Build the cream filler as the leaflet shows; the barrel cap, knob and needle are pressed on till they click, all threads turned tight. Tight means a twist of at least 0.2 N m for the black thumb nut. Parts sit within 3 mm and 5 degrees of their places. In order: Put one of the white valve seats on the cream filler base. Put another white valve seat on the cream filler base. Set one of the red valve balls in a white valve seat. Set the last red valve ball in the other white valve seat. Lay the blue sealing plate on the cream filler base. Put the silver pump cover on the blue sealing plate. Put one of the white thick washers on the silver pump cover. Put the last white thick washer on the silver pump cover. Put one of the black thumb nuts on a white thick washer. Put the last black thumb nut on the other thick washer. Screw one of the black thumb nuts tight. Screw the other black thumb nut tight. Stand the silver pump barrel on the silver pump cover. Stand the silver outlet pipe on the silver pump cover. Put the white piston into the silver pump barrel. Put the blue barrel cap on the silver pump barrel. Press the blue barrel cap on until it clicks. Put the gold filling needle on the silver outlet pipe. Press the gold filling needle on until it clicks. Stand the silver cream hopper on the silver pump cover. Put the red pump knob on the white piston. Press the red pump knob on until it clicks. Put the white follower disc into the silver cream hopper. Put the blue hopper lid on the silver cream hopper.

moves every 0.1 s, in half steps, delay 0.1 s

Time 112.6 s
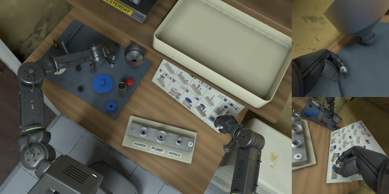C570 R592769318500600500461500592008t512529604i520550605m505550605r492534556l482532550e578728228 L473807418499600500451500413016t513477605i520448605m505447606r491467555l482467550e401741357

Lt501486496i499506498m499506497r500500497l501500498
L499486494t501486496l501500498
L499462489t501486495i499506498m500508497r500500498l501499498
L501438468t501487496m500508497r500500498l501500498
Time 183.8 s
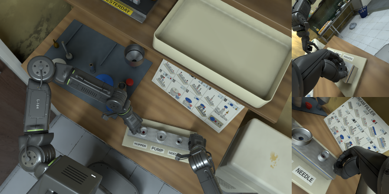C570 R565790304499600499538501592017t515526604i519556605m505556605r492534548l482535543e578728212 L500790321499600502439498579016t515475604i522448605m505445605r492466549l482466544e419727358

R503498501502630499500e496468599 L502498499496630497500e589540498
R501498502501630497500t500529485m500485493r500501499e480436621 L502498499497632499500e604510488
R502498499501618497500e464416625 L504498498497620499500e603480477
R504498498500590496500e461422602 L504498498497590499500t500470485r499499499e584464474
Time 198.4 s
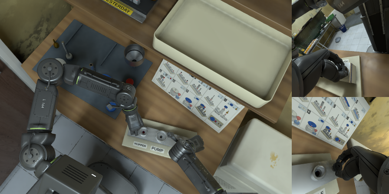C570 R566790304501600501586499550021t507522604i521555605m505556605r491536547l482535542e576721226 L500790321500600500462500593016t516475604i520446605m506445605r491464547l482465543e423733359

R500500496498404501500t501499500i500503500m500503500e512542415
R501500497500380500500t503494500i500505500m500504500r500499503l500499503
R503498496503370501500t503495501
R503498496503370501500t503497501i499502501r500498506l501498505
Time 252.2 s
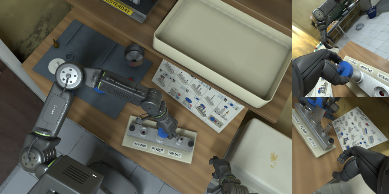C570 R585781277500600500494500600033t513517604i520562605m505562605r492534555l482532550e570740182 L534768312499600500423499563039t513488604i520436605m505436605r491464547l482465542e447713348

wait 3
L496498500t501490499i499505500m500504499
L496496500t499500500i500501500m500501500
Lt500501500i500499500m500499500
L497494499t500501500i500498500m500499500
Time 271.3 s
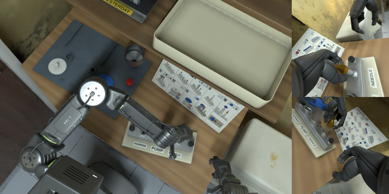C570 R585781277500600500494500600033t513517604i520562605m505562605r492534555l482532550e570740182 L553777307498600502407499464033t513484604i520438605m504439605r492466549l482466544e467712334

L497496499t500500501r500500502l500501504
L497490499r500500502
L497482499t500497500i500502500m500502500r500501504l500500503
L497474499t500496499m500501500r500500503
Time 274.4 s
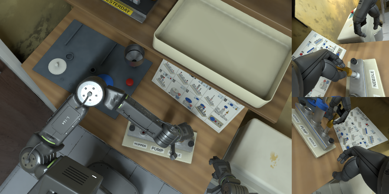C570 R585781277500600500494500600033t513517604i520562605m505562605r492534555l482532550e570739182 L553772308499600502407500464010t513474604i520452605m505450605r492466553l482467548e466709333

L495526498
L495528498
L496528497
L495528498
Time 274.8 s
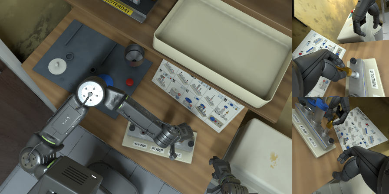C570 R585781277500600500494500600033t513517604i520562605m505562605r492534555l482532550e570739182 L553774308500600502407500464011t513474604i520452605m505449605r492466553l482467548e467710333

L495530498
L495532498
L496534500
hold
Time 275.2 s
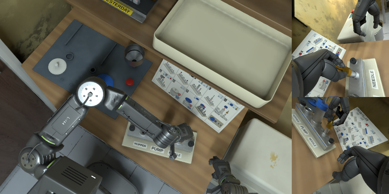C570 R585781277500600500494500600033t513517604i520562605m505562605r492534555l482532550e570739182 L553774307500600502407501464011t513475604i520452605m505449605r492466553l482467548e467710333

L496534500
hold
L495534498
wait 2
L495526498
L495518498
L495510498
L495502498t500494499m500505499
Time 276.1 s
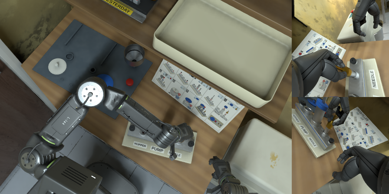C570 R585781277500600500494500600033t513517604i520562605m505562605r492534555l482532550e570740182 L553774307499600502407500464011t513475604i520452605m505449605r492466553l482467548e467710333

L495500498t500498500i500501500m500502500
Lt500501500i500499500m500500499
L495500498t500502500i500499500m500499499
Lt500503500i500498500m500498499
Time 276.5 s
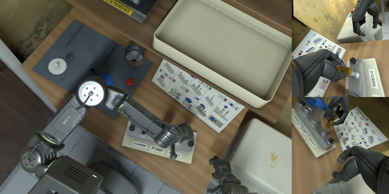C570 R585781277500600500494500600033t513517604i520562605m505562605r492534555l482532550e570740182 L553774307499600502407499464013t513476604i520451605m505449605r492466553l482467548e466710333

L496498500t500503500i500497500m500497500
L497492499t500505500i500492500m500493500
L497470499t500503500i500491500r500500501l500500501
L496442500t500501500i500495500m500497500r500500502e489474492
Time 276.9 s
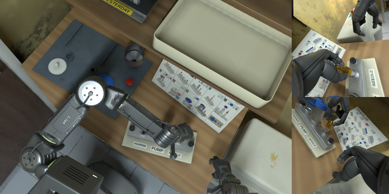C570 R585781277500600500494500600033t513517604i520562605m505562605r492534555l482532550e570740182 L553773307498600502407499464023t513480604i520445605m505444605r492466553l482467548e466710333

L489412510499494494500t500501500i500497500m500498500l500500501e474460498
L477398526494488489500t500502500i500498500m500498500l500500501e456456507
L455408553491478482500
L435430582488470477500t500502500i500498500m500498500
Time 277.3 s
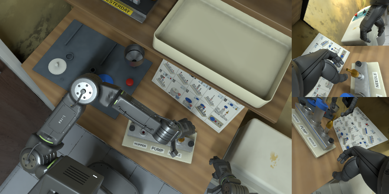C570 R585781277500600500494500600033t513517604i520562605m505562605r492534555l482532550e570740182 L551757311504600499409503459029t512482604i520440605m505440605r492466555l482467550e459703335

L415460601486466473500
L407482610484464470500t500502500i500498500m500498500e374506566
L401504609482464471500e372520561
L397520604482462471500t500502500i500498500m500498500e371532555
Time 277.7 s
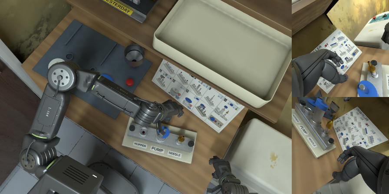C570 R585781277500600500494500600033t513517604i520562605m505562605r492534555l482532550e570740182 L537753328521598493421513441033t512483604i520438605m505438605r492466555l482467550e439703345

L394532599483462473500
L394542594485462472500t500502500i500498500m500498500
L392548591485462472500
L391550589485464472500t500502500i500498500m500498500e372576522
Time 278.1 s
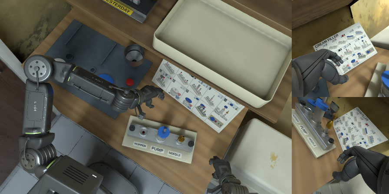C570 R585781277500600500494500600033t513517604i520562605m505562605r492534555l482532550e570740182 L520758345539592491438518424037t512485604i520436605m506436605r492466555l482467550e417712353

L391552589482464471500e371578509
L393554588482462471500t500502500m500498500
L396554591482462471500
L400554593485462472500t501502500i500498500m500498500
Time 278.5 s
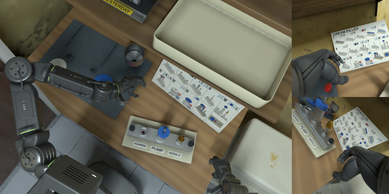C570 R585781277500600500494500600033t513517604i520562605m505562605r492534555l482532550e570740182 L506766358554584491456519412040t512487604i520435605m506434605r492466555l482467550e400722354

L404554596485462472500
L407556599485462472500t500502500i500498500e417558467
L414558602485462472500
L420560605485462472500t500502500i500498500m500498500
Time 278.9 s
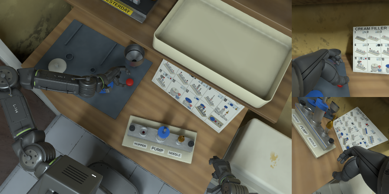C570 R585781277500600500494500600033t513517604i520562605m505562605r492534555l482532550e570739182 L489776377570571499482515403044t513489604i520432605m506433605r492466555l482467550e380737349

L431566609485462472500
L442572609484462470500
L466582606484462470500
L489586596485464472500
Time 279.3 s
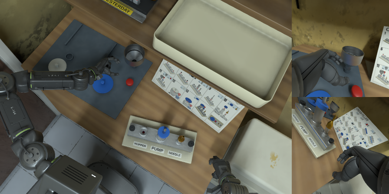C570 R585781277500600500494500600033t513517604i520562605m505562605r492534555l482532550e570739182 L479787395580559509506507400046t513490604i520431605m506431605r492466555l482467550e376743347

L518574569489472479500
L535556540493482488500
L532530517e542528519
L520512503e523522508
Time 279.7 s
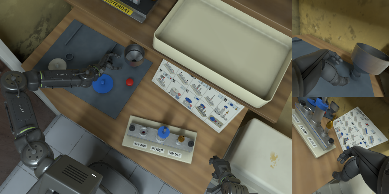C570 R585781277500600500494500600033t513517604i520562605m505562605r492534555l482532550e570739182 L483798405584552516518500402047t513490604i520431605m506431605r492466555l482467550e385749351

Le508512503
hold
hold
hold
hold
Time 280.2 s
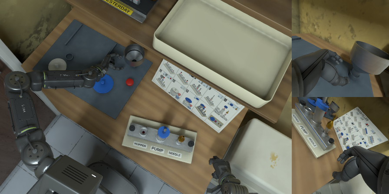C570 R585781277500600500494500600033t513517604i520562605m505562605r492534555l482532550e570740182 L484798405584552516519500402047t513490604i520431605m506431605r492466555l482467550e385751351

hold
L501498497
hold
hold
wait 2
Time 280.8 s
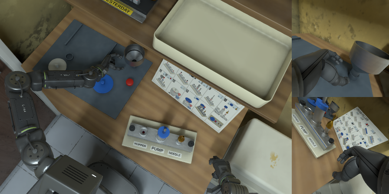C570 R585781277500600500494500600033t513517604i520562605m505562605r492534555l482532550e570740182 L484798405584552516519500402047t513490604i520431605m506431605r492466555l482467550e386751351

L522504502499500498500
L544508506e541522514
L563512512e557534518
L567514512e559544514
L562512510e555544510
